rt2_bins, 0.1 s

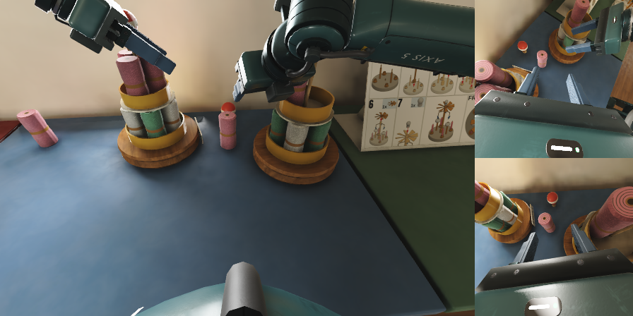R 513 -25 199, 66 25 -71, 35 -94 0, 66. L 483 137 272, 34 -63 -70, -88 -47 -1, 54. Base. Head 1 43. Camera 112 2 393, 73 2 -68, 2 -100 0

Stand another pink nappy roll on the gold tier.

0 140 138 118 128 128 128 103 126 148 124 128 128 134 102 128 128 128 128 128
